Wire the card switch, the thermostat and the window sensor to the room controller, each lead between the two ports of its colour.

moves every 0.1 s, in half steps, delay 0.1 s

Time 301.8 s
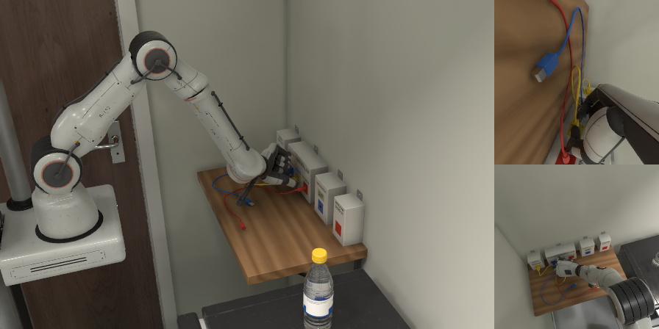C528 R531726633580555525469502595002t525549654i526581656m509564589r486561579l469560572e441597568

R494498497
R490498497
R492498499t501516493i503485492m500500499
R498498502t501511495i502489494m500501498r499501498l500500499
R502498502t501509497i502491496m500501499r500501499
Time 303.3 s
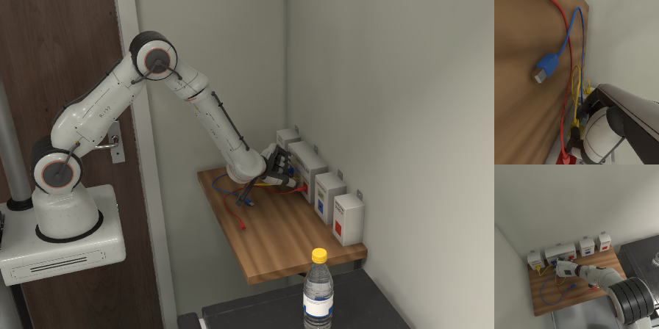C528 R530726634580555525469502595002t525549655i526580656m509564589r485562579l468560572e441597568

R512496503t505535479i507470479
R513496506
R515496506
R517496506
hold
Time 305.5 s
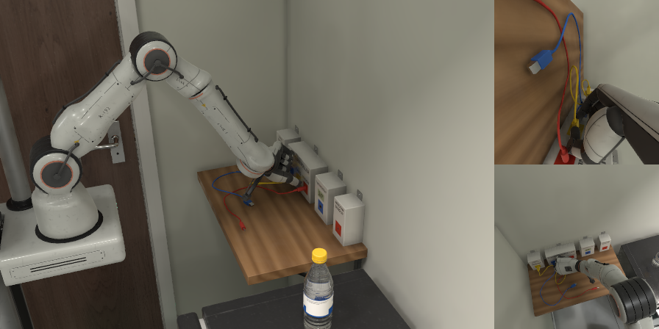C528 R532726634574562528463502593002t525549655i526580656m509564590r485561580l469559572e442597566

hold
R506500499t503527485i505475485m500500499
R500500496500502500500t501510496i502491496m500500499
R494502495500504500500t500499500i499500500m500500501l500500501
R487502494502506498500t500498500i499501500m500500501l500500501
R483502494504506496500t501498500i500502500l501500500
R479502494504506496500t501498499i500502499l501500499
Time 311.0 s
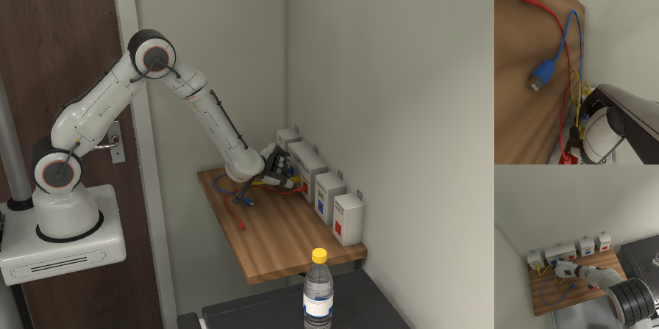C528 R529726633578558524471500596002t526548656i526579658m509565589r486560580l469559573e440596568

Ri508467475r499501499
hold
Rt503529482i506472480r500501499
R500498496t501512495i502488494r501500500
R500496496t500499500i500501500
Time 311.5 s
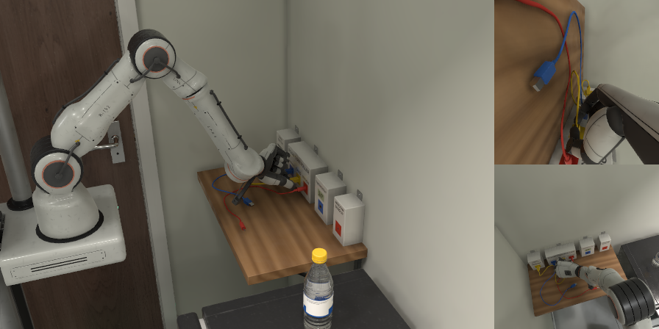C528 R529726633578558524471500596002t526549656i526579658m510565589r486561580l469559572e440596568

R500494496500502500500
R500490498t500498500i500502500
R498482498t500497500i500502500
R493476495t500495499i499506499m500499502r499499501l500499501
R483468492t499492499i499511498m500499507r500496504l500498505
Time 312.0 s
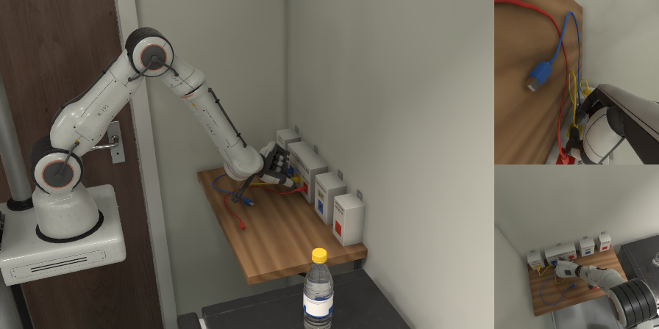C528 R528723632578558523472500596007t526545656i525583658m510564589r486560580l469559573e438594567

R473462491t499496499i499508499m500497510r500497509l500498504
R471464491t499500499m499498511l501498508
R475474493m499500508r500500504
R487486494m500501505r500500503l501499505
R494494497t500501500m500500503r500500503
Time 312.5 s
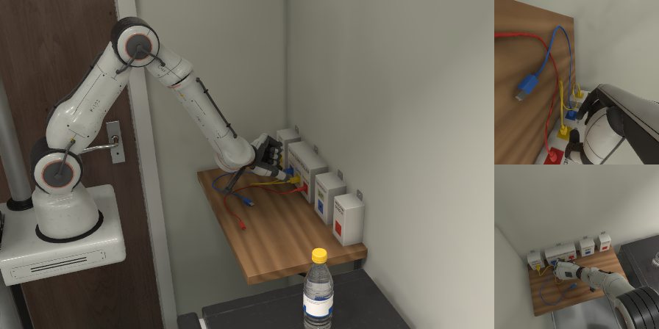C528 R522716631578558523472500596013t525542654i525591657m509562603r486557589l469556582e432588565

Ri500499499m500500502r500500503l501500502
Rr499500503
Rl500500501
R494496497500506500500
R491496495500512500500
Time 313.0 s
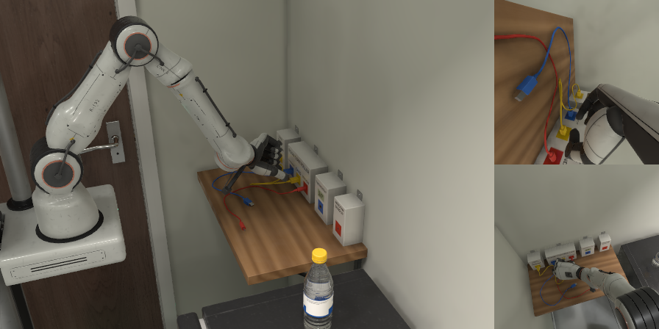C528 R522716630578558522472500596012t525543654i525591656m509562605r486557594l470555585e431587565

R485496494500520500500
R479496492500528498500
R475496491500532498500
R471498491500534500500
R471496489500536500500
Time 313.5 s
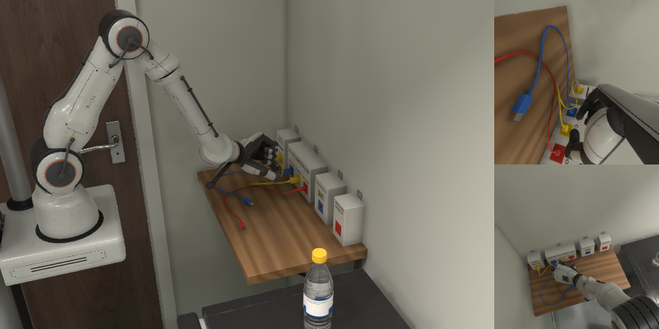C528 R518715628581558504495500600012t525543654i525591656m509562605r486557594l470555585e426584568

R471496489498538500500
R473496489498538498500
R473496491498538498500
R471496489500538498500
R471496489500538500500
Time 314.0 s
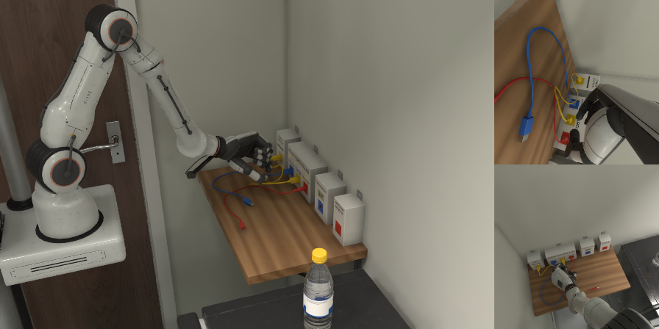C528 R511715624578558476530500596012t525543654i525591656m509562605r486557594l470555585e417582575

R473496489498538500500
R473496491498538500500
R473496489498538498500
R473496489498538498500
R473500487498538500500
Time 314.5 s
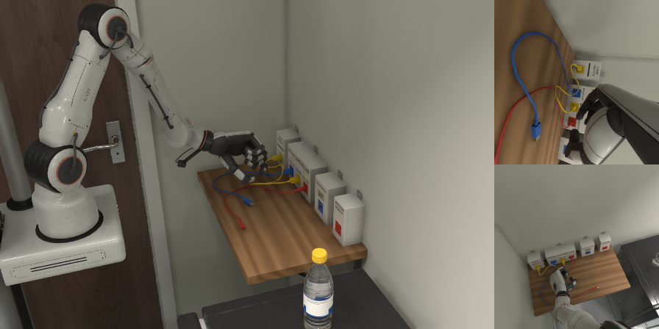C528 R502714619563558448563500577012t525543654i525591656m509562605r486557594l470555585e410583584

R475502489498536500500
R475508489498532500500
R473516489498528500500
R479522490498520500500
R485522492498514500500
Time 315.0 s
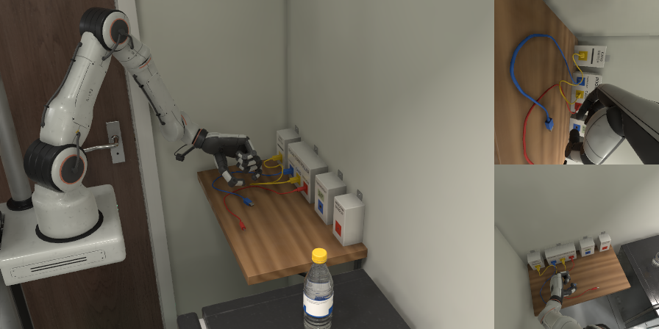C528 R495718615547557433582501557012t525543654i525591656m509562605r486557594l470555585e410587592

R491514495
R496502498500502498500
hold
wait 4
R500500496
hold
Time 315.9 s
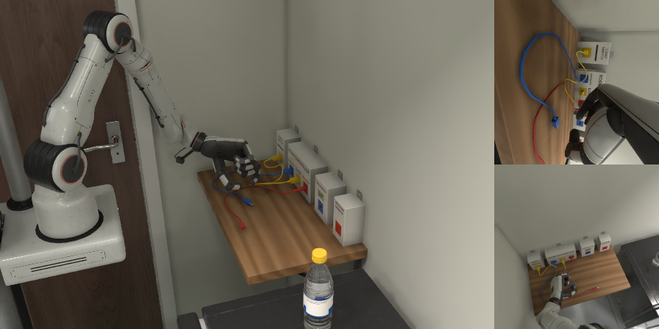C528 R494720615545557431584500555012t525543654i525591656m509562605r486557594l470555585e410589594

hold
hold
R500508496
R501520494
R503532492502498500500
R503538490502496500500
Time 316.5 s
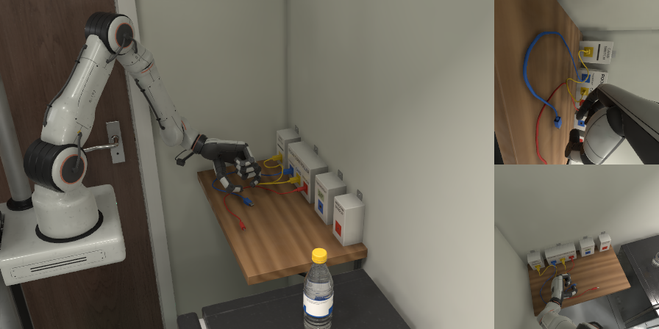C528 R494722614545557431584501555012t525543654i525591656m509562605r486557594l470555585e411590595

R501540490
R501534494
R500522496
R498514496
R498506498
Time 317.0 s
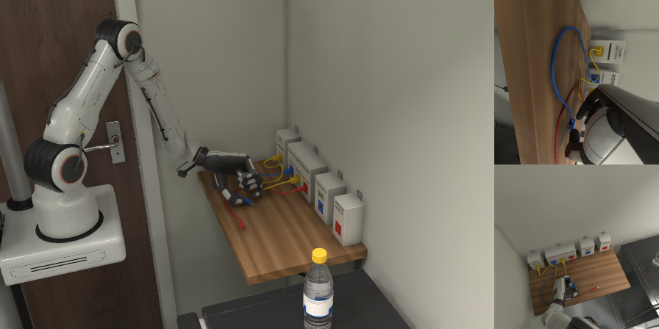C528 R495732613546557432583500556012t525543654i525591656m509562605r486557594l470555585e415596599

hold
hold
R498500498t499502500i500497500
R498504498t500504500i501495500
Rt500504500
Rt500503500i500495500
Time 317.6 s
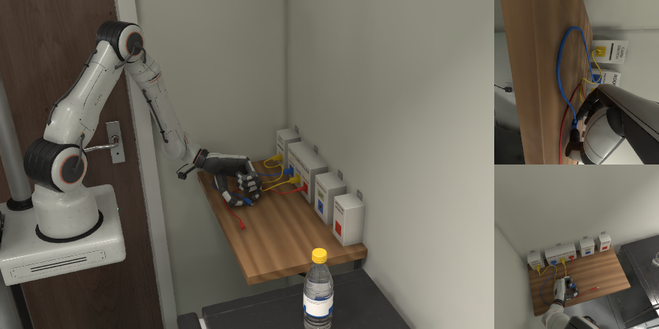C528 R495733613546557432583500556009t524544654i525588657m509562605r486557594l470555585e416597600

Rt500503500i500495500
Ri501495500
Rt501503500i501495500
Rt501504500i501494500
Rt500501499i500497498
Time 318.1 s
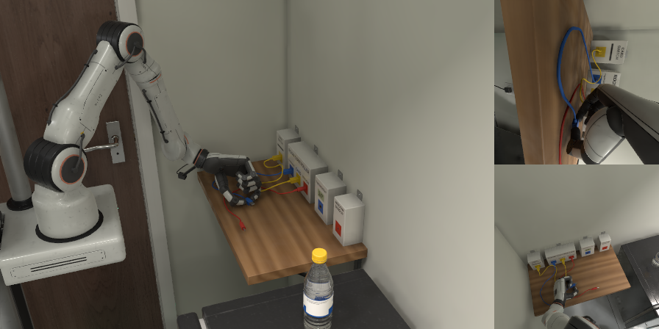C528 R495733613546557432583500556003t524548655i526583657m509562605r486557594l470555585e416597600

Rt501506497i501493496m500500497r500501497l501501497
Rt501511495i502489494m500500495r500500496l501501496
Rt501512495i502488494r500500496
Rm500500495r500500496l501501496
R498496496t502511496m500500496r500501496
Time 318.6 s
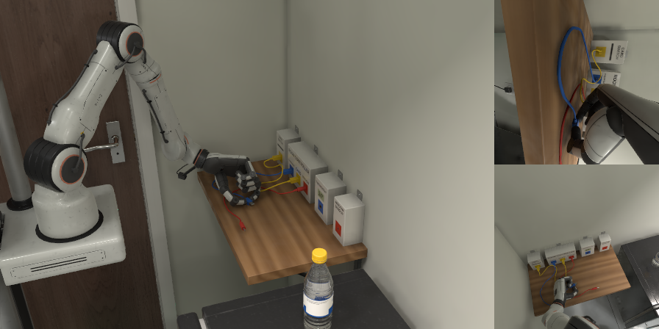C528 R495733613546557432583500556001t524550654i526582657m509562600r486557589l470556581e416597600

R500490496500498502500m500500496r500501496l501501497
R503480494500492500500t502509496i502490495m500500496r500501496l500501497
R505472493500486500500t501505498i501493497m500500496r500501496l500501497
R511462489500480500500t501507497i502492496m500500496r500501496l500501497
R516456484500474500500t500506498i501493497m500501496r500501497l500501497
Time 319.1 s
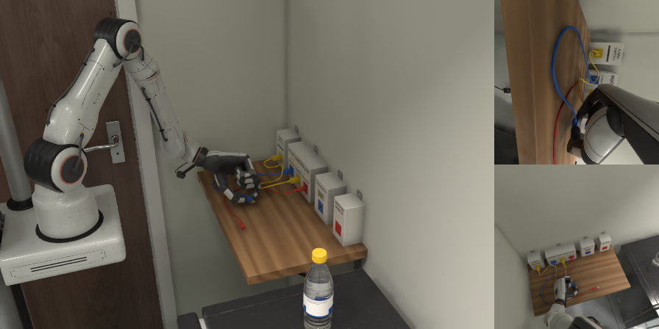C528 R496729612551557436578501563001t524550654i526582657m509562593r486558583l470558575e414591594

R522460480500468500500t501507497i502492496r500501497
R527466475502466500500t501508497i501491496m500502498r499502498
R533476472502466500500t501509496i502490495l500500499
R538484468502464500500t501510496i502489495r499502499
R540490466500464500500t501511495i502488494
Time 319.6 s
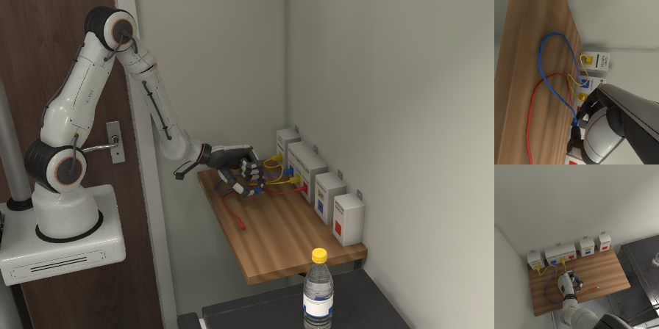C528 R504720608568557454555501583002t524550654i526582657m509564589r485560579l469559572e416583578

R540492466502466500500
R542492469502468500500
R540492466502466500500
R542492467502466500500
R542492467502466500500
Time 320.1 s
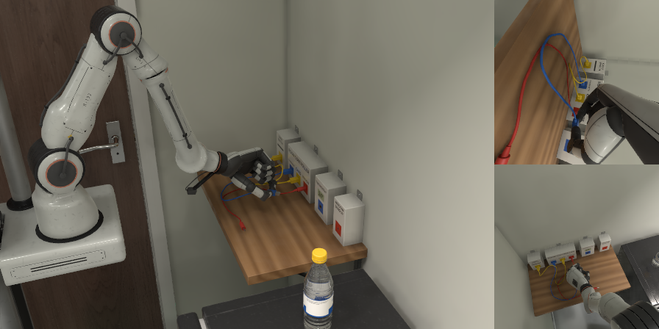C528 R515718602578557476529501596002t524550654i526581657m509564589r485561579l468559572e422581567

R542492467502466500500
R542492467502466500500
R544492467502466500500
R544492467500466500500
R542492467500468502500
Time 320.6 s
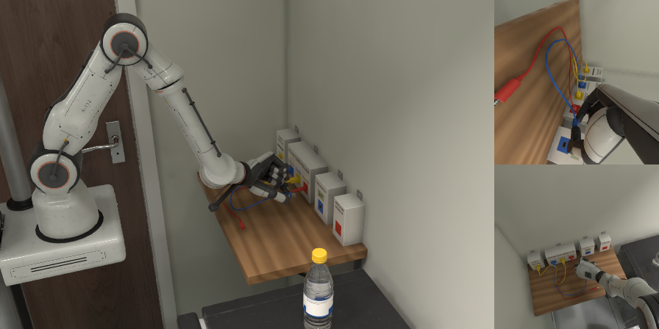C528 R527716595582557505494500600002t524550654i526581657m509564589r485561579l468559572e431585551

R538492470502470502500
R531494475502476500500
R522496482500482500500
R511496489500488500500
Rt502509496i502490495
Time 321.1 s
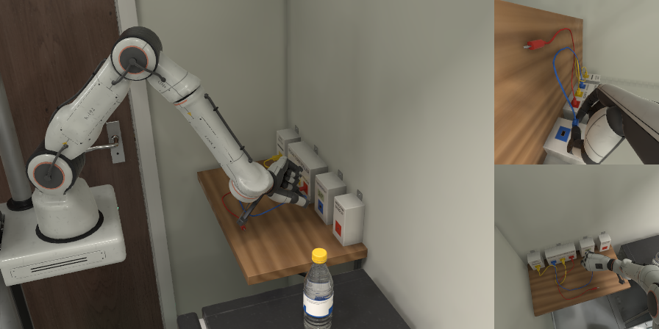C528 R535715589578558524471500596002t524550654i526581657m509564589r485561579l468559572e438589544

R500498500t502508497i502491496
R500498502500502500500t501504498i501494497m500500499
hold
hold
Rm500500501
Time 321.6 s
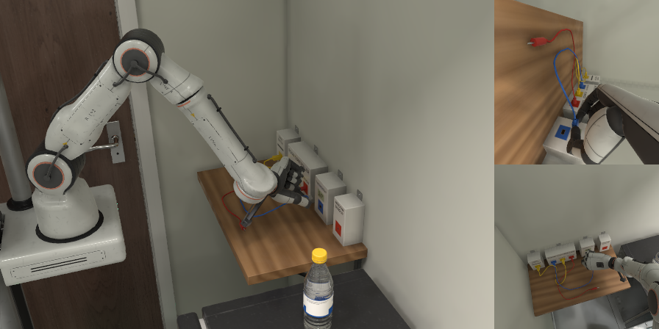C528 R536715589578558524471499596003t524549654i526581657m509564588r485561579l468559572e438590544

hold
hold
R496498502
hold
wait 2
R504510498t500506498
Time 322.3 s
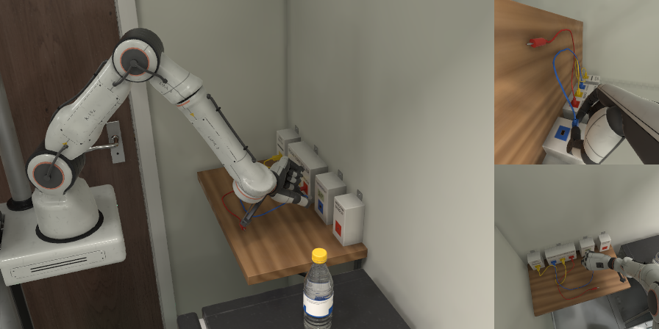C528 R535715590578558524471499596003t524549654i526581657m509564589r485561579l468559572e438589544

R510524501502498498500t501509497i502491496
R516538502504496496500
R518540502504498496500
R516532502504498498500i501491495
R514516504t501510496i501489494
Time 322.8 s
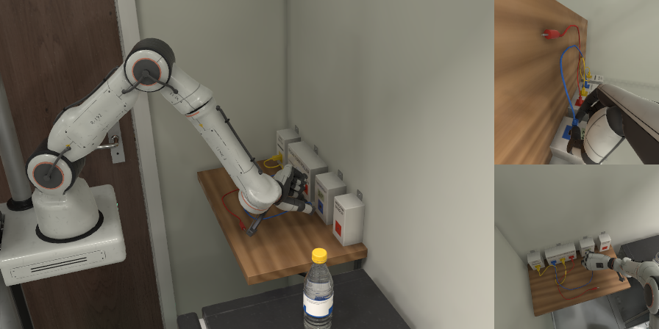C528 R539724590578556527469497595002t524550654i526581657m509564589r485561579l468559572e446598543

R508506503m500500499
R504500502t501509497i502491495
hold
hold
hold
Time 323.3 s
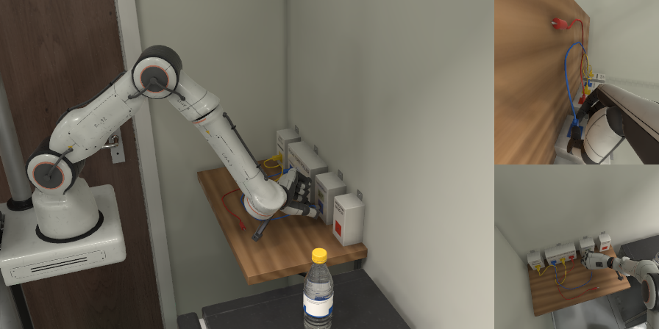C528 R541725591578556528469497595002t524550654i526581657m509564588r485561579l468559572e447599543

R502498500
R504498502
R504498502
R504498502
R506498501
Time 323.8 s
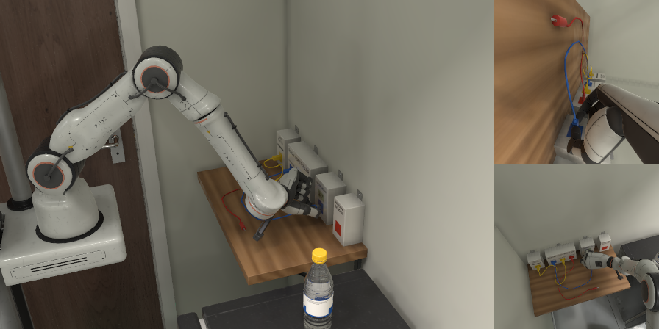C528 R542725591578556528469497595002t524550654i526581657m509564588r485561579l468559572e448600544

R506498501
Ri502490495m500500501
Rt501511495i502488494
Rt501513494i502487493
Rt502515494i503485492
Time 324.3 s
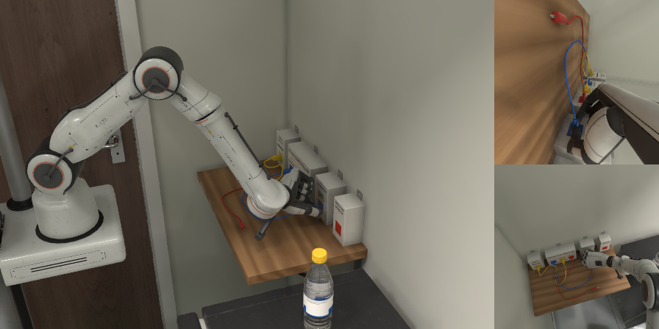C528 R543725592578556528469497595002t524549654i526581657m509564589r485561579l468559572e448600544

Rt503520490i504480488
R504498502t504530483i506471480m500499501r500500501l501500501
R506498503t504533481i505469478
R510496503l501500500
R512496503i507469478m500501499r500500499
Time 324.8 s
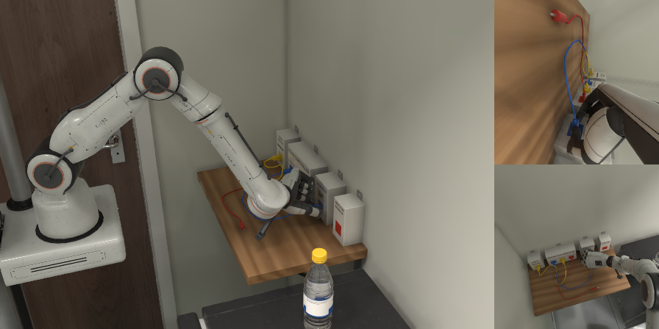C528 R543725592578556528469497595001t524550654i526581657m509563590r485561580l469559573e448600544

R510498503
R510496503
R510496503
hold
hold
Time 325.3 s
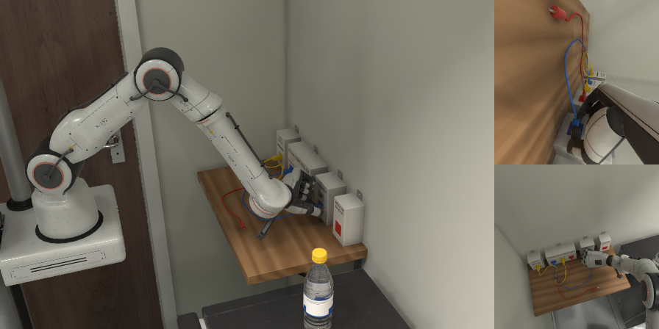C528 R544725592578556528469497595002t524550654i526581657m509564589r486561579l469559572e448601544

R504498500t502518491i503483490
R500500498t499500500i500499500
R494502497500502500500t500499500i500501500
R488502497498502502500t500498500i500502500
R482502496496502502500t501498500i500502500
R480500496t501498500i500502500
R482498496498502500500t500497500i500502500
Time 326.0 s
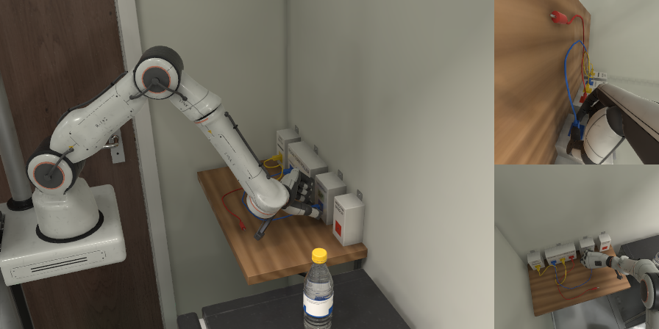C528 R543726591578557526470498595006t524547654i525584657m509564589r486561579l469559572e447600544

R484500496t500498500
R488500499t499500500i500502500m500498505r500498503l500499502
Rt500502500m500499508r500497509l501497507
Rm500499508r500499507l501498505
Rm500500509r500499504l502497505
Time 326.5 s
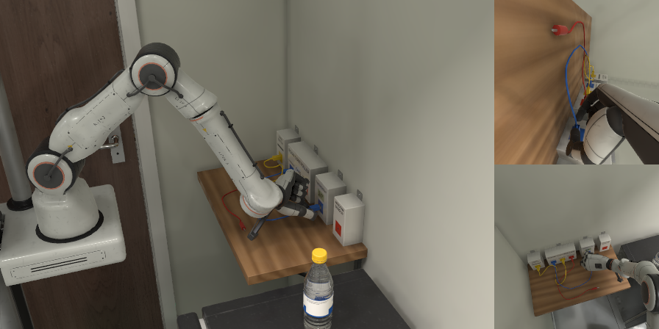C528 R539726591578557525471499596007t524546654i525587657m509563596r486558586l469557577e446598544

Rt500503500i500496499m500499509r500499507l501499507
Rt500505500i500494499
hold
Rt500498500i500495500
Rt500498500i500499500
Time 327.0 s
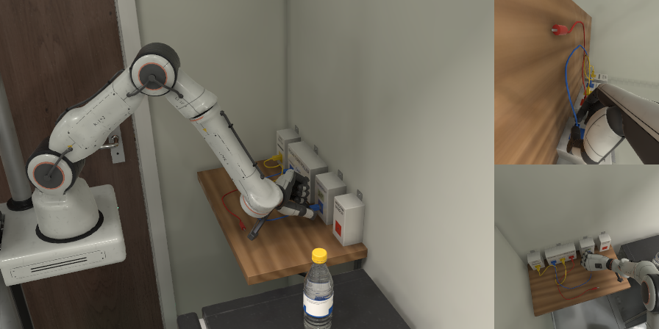C528 R539726591578557525471499596000t524550655i526582657m509562605r486557594l470556585e446598544

Rt501511495i502489494m500500498r500500498l500500498
Rt504526487i505478486m500499495r500500496l500500496
Rt505534480i507470478r500500496l501501496
Rm500500495r500500496l501501496
R500498500t505535479i507468477m500500495r500500496l501501496
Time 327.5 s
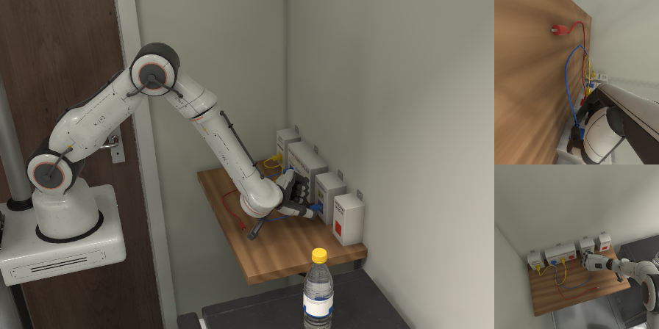C528 R539726591578557525471499596000t524550655i526581657m509561601r486557590l470556581e446598544

R502498500m500500496r500501496
R506498503m500500496r500501496l500501497
R510498503m500500496r500501496l500501497
R514498504m500500496r500501496l500501497
R517498506m500501496l500501497
